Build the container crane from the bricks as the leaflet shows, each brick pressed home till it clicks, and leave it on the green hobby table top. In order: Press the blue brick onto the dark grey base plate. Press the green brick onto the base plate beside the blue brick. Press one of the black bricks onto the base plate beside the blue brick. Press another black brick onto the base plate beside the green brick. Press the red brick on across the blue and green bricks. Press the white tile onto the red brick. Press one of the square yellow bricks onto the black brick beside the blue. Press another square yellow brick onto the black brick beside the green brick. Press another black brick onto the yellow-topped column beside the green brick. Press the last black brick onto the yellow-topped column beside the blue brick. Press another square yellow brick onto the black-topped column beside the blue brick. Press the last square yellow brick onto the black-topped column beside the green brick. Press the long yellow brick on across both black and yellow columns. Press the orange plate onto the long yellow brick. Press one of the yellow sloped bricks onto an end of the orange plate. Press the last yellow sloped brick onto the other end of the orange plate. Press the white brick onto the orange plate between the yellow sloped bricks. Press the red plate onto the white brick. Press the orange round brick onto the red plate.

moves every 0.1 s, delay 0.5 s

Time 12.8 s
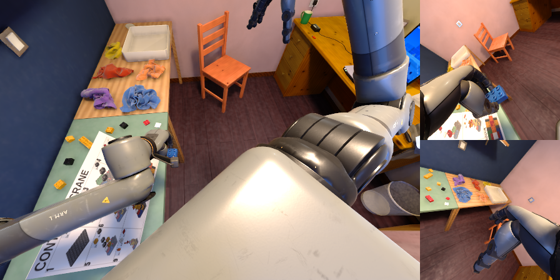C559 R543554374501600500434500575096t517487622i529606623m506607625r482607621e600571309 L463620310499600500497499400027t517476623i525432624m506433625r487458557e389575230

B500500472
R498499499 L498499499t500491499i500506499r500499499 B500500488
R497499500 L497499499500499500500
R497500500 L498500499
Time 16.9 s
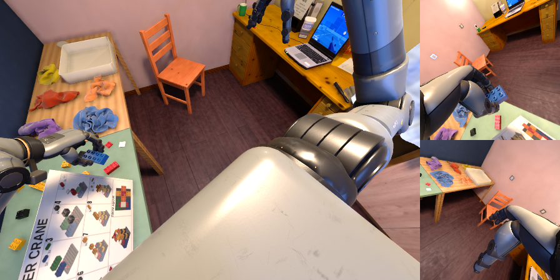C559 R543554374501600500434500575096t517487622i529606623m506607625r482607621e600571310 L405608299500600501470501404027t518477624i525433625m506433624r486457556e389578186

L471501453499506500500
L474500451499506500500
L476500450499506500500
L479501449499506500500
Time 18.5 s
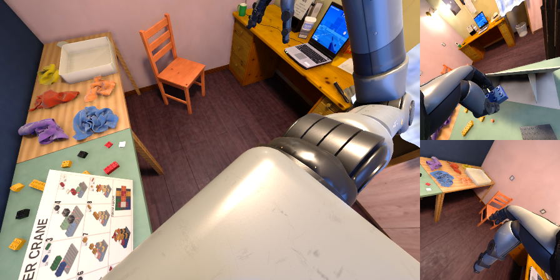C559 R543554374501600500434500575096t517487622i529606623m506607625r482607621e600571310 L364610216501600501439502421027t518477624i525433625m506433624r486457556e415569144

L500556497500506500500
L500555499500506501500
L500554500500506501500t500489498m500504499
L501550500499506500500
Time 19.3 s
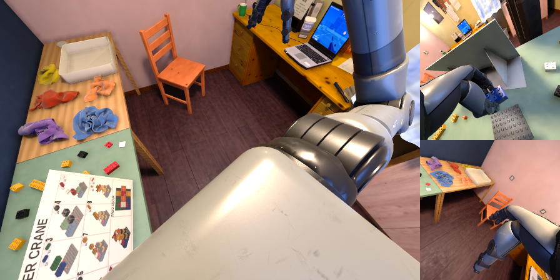C559 R543554374501600501434500575096t517487622i529606623m506607625r482607621e600571310 L362651200502600501425502434027t518477624i525433625m506433624r486457556e416582149

L500513499
L500508500500500500500
L500504500
L500501500
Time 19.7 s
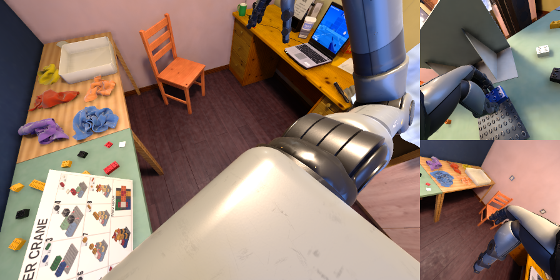C559 R543554374501600501434500575096t517487622i529606623m506607625r482607621e600571310 L362669200502600500420502440027t517477624i525433625m506433625r486457556e413589156

hold
hold
hold
hold
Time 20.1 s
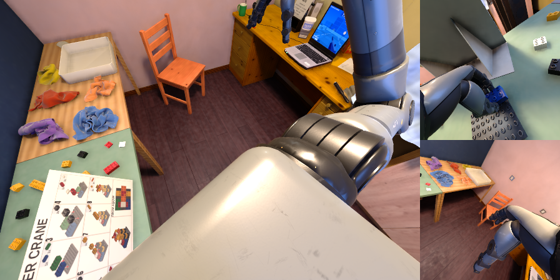C559 R543554374501600501434500575096t517487622i529606623m506607625r482607621e600571310 L362674200502600500419501441027t517477624i525433625m506433625r486457556e413591158

L497501502500500502500t502482496i499508498m500508497r500501501
L494502503500499503500t503473491i499513496m500513495
L496505503t503472491i499514496
L499508501t503471490i499516495m500515494r500499500
L500508500
L500506500
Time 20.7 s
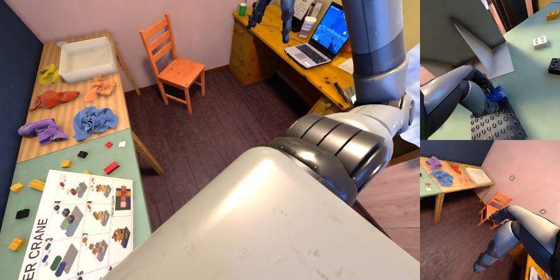C559 R543554374501600501434500575096t517487622i529606623m506607625r482607621e600571310 L362674200502600500419501441027t517477624i525433625m506433625r486457556e413591158

hold
hold
hold
hold
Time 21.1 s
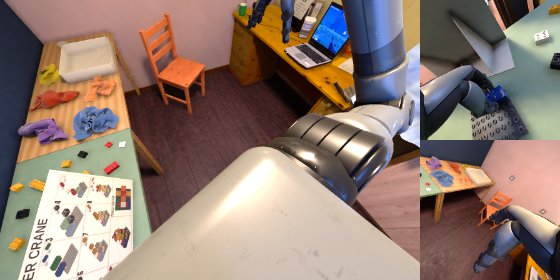C559 R543554374501600501434500575096t517487622i529606623m506607625r482607621e600571310 L361677201499600500420499440026t517475624i525433625m506433624r486457557e413592160

L500506500
L501510500
L501512500
L500515499
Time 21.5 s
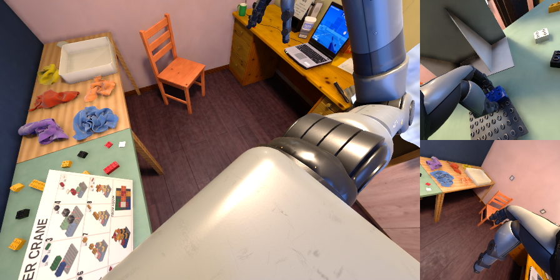C559 R543554374501600501434500575096t517487622i529606623m506607625r482607621e600571310 L360678201499600500420499440026t517475624i525433625m506433624r486457557e412592160

L500517499
L500517499
L500518499
hold
L496504500500500499500
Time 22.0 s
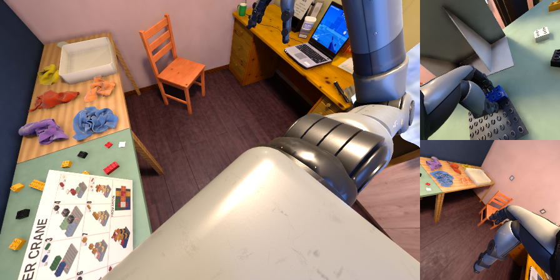C559 R543554374500600501434500575096t517487622i529606623m506607625r482607621e599571310 L360679201499600500420499440026t517476623i525434624m506434624r486457557e411593161

hold
L496504500
hold
hold
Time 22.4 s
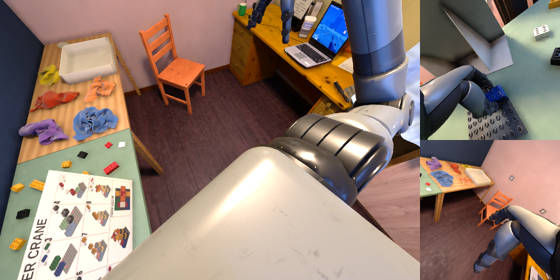C559 R543555374500600500434500575096t517487622i529606623m506607625r482607621e598571309 L358680201497600499420497440025t517476623i525434624m506434624r486457557e410594161

R498500500
L499503499
L499502499
L499501499
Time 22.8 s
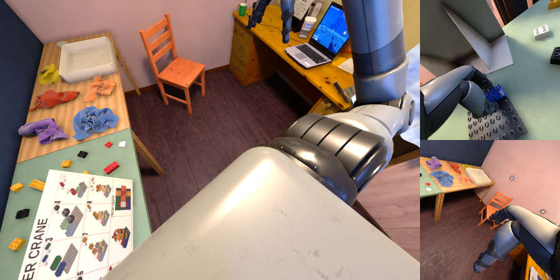C559 R543554374501600501434500575096t517487622i529606623m506607625r482607621e600571310 L360679201498600499420498440026t517476623i525434624m506434624r486457557e412593161

L500500500
Lt502479494i499510497m500510496
L500499500t500494499i500503499m500503499
R499500500 L500499499t500501500i500499500m500499500
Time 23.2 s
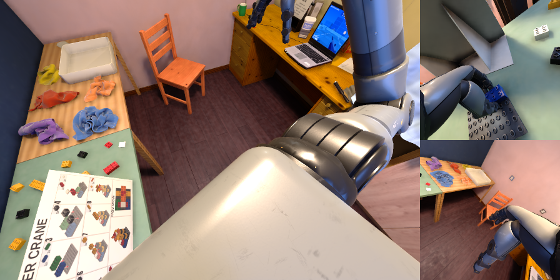C559 R543554374501600501434500575096t517487622i529606623m506607625r482607621e600571310 L360679201498600499420498440026t517476623i525434624m506434624r486457557e412593161

L500499499t500501500i500499500m500499500
L500497500t500501500i500498500m500498500
R501500500 L500493501t500501500i500498500m500498500
L500490500t500505500i501494500m500494500r500501502
L500486500t500509500i501489500m500489500r500501505
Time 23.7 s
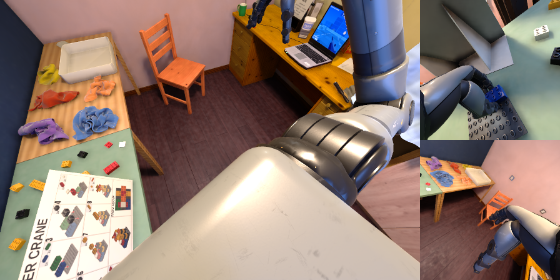C559 R543554374501600501434500575096t517487622i529606623m506607625r482607621e600571310 L360679201498600499420498440028t517477623i525433624m506433624r486457557e413593161

L500482500t500507500r500501505
L501476498r500501505
L505474494r500501504
L516477483r500501504
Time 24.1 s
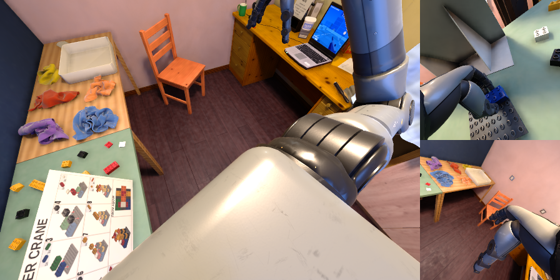C559 R543554374501600501434500575096t517487622i529606623m506607625r482607621e600571310 L360677201498600499420498440032t516479623i526431625m506430624r486457557e413592159

L528482473
L536485467
L539486466
L540487468
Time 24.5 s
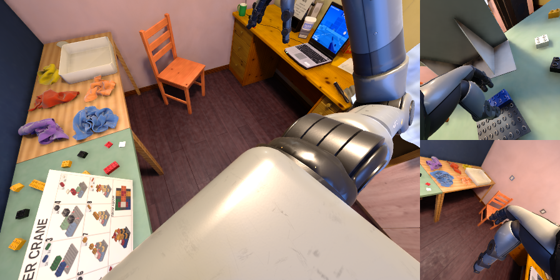C559 R543554374501600501434500575096t517487622i529606623m506607625r482607621e600571310 L361668200498600499420498440050t516486623i527420625m506420624r487459563e414587154

L538489473
L533496478501500499500
L525505484e520491491
L513513492
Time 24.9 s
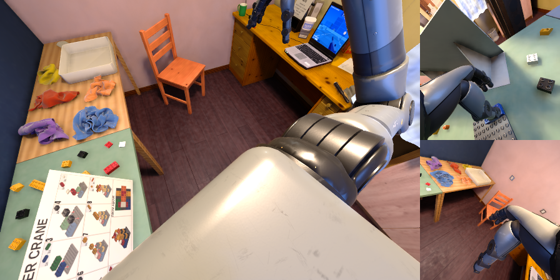C559 R543554374501600501434500575096t517487622i529606623m506607625r482607621e600571310 L373660189498600499420498440051t516487623i527420625m506420624r487459566e428579140

L504516498
L500511500
hold
hold
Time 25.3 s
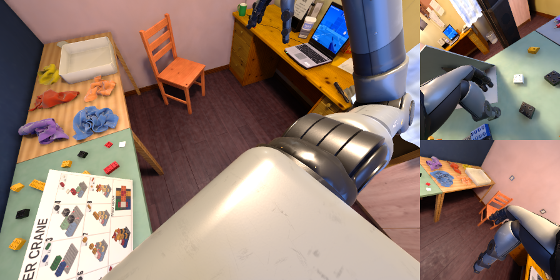C559 R543554374501600501434500575096t517487622i529606623m506607625r482607621e600571310 L388657178498600500420499440051t516487623i527420625m506420624r487459566e441573133

hold
hold
B501500502
B509500510
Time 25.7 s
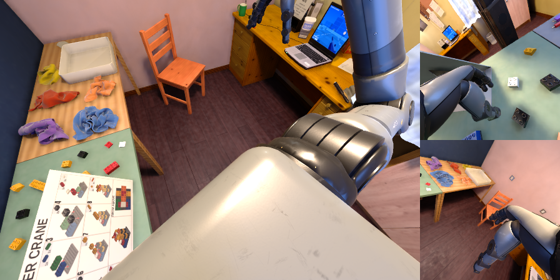C559 R543554374501600501434500575096t517487622i529606623m506607625r482607621e600571310 L391663177499600500420499440051t516487623i527420625m506420624r487459566e441575134

B524501524
R497501503 B539501539
R492503507 L496501503499500499500 B550502550
B556503554
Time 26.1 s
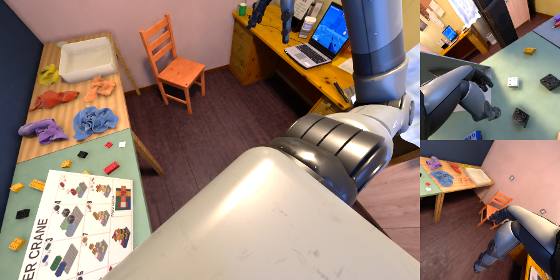C559 R543554374501600501434500575096t517487622i529606623m506607625r482607621e600571310 L390662177499600500420499440051t516487623i527420625m506420624r487459566e441575134

B556503556
L500501498 B550502548
B540502537
B527501525
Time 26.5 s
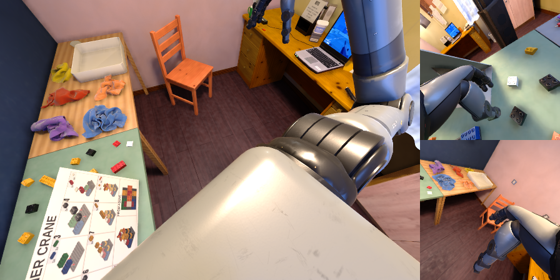C559 R543554374500600501434499575096t517487622i529606623m506607625r482607621e595571315 L390662177498600501420499440051t516487623i527420625m506420624r487459566e439575136

B511500511
R506499497 L502499500 B501500507
B499500517
R502498497 L502499498 B499500535
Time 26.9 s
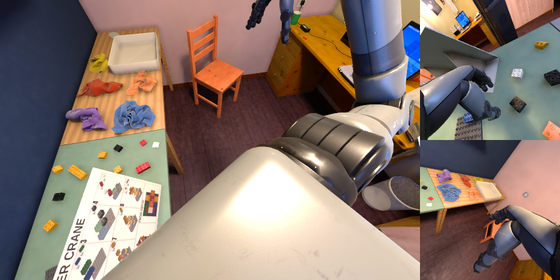C559 R543555374501600500434501575096t517487622i529606623m506607625r482607621e599571311 L391662176499600500420499440051t516487623i527420625m506420624r487459566e442574133

L499500499 B500500551
B500500562
R497501501 L499501500 B501500568
R500500499 B500500572
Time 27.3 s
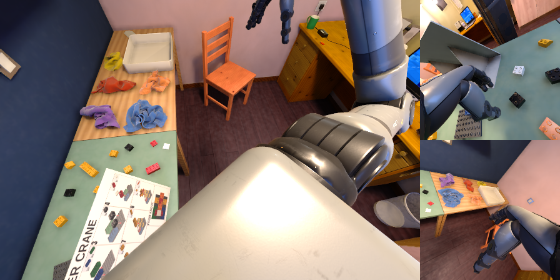C559 R543554374501600500434500575096t517487622i529606623m506607625r482607621e600571310 L390662177499600500420499440051t516487623i527420625m506420624r487459566e441575133

B500500574
R501499499 B500500574
B500500571
B500500564
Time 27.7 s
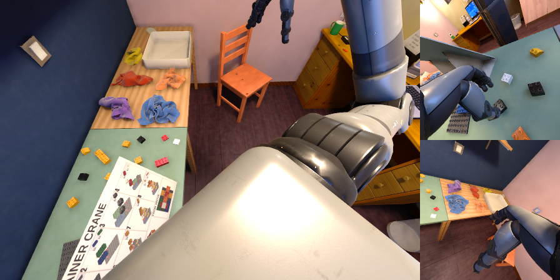C559 R543554374501600500434500575096t517487622i529606623m506607625r482607621e598571312 L391662176499600500420499440051t516487623i527420625m506420624r487459566e444574131

B500500554
B500500542
R502500499 B500500529
B500500514
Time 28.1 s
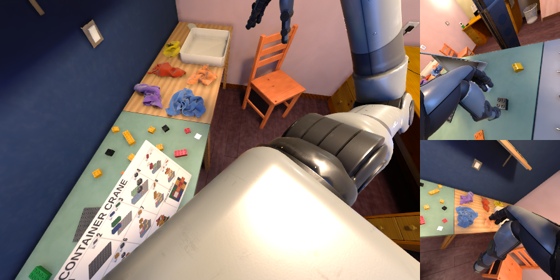C559 R542554374501600501434500575096t517487622i529606623m506607625r482607621e598571313 L390662176499600500420499440051t516487623i527420625m506420624r487459566e443575132

R502500500 L499500502
hold
hold
hold
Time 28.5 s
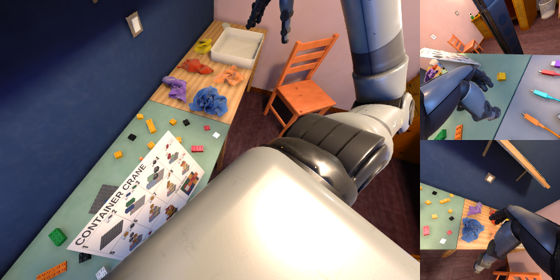C559 R542554374501600500434500575096t517487622i529606623m506607625r482607621e600571311 L391662176499600500420499440051t516487623i527420625m506420624r487459566e442575133

hold
hold
hold
L497500504500498500500t500502500i500497500m500497500
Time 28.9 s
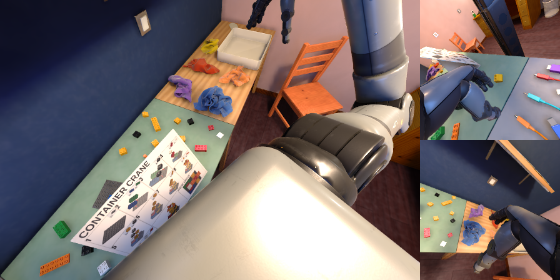C559 R543554374501600501434500575096t517487622i529606623m506607625r482607621e600571310 L390662177499600500420499440051t516487623i527420625m506420624r487459566e440575134

L493500509500496500500
L488499520500494499500i500498500m500498500
L483499530500494499500
L478499538500494500500
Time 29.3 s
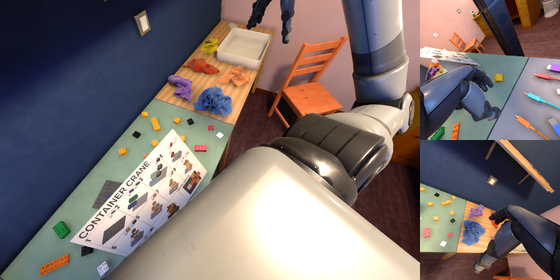C559 R543554374501600501434500575096t517487622i529606623m506607625r482607621e600571310 L390662177499600500420499440051t516487623i527420625m506420624r487459566e441575134

L475499543500494501500
L475499545501494500500
L475500545501494500500
L475500545500494500500
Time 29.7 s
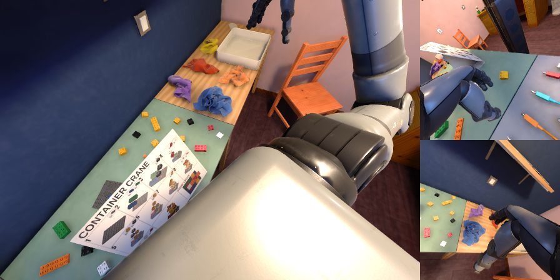C559 R543554374501600501434500575096t517487622i529606623m506607625r482607621e600571310 L385662185500600500425500434055t516489623i527418625m506417624r487459566e436578136

L475500545500495500500
L475501545501495501500
L475502546501494501500
L476503545500495500500
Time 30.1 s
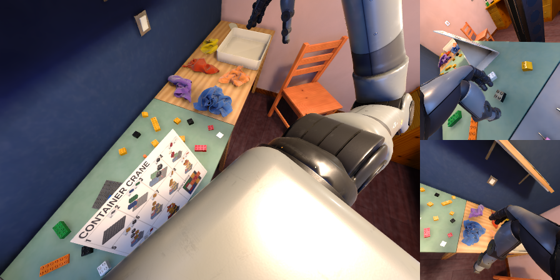C559 R543554374501600501434500575096t517487622i529606623m506607625r482607621e600571310 L375662204500600500431500428055t516489623i527418625m506417624r487459566e425585144

L476503545500496500500
L475504545
L476505544
L479505539
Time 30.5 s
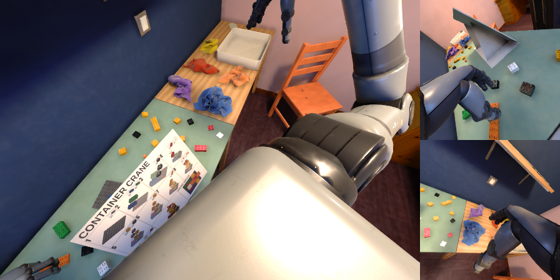C559 R543554374501600501434500575096t517487622i529606623m506607625r482607621e600571310 L364662223500600500437500422055t516489623i527418625m506417624r487459566e415591157

L482506533
L488510523
L493514512
L497515504
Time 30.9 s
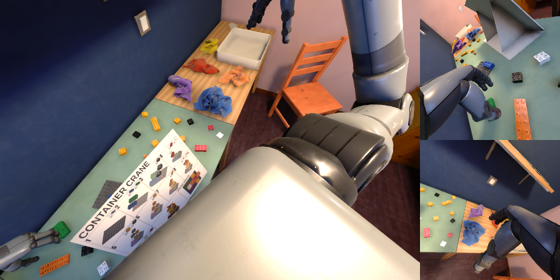C559 R543554374501600501434500575096t517487622i529606623m506607625r482607621e600571310 L353664243500600500440500420055t516489623i527418625m506417624r487459566e404596175

L499513501
L501509500
L500505500
hold
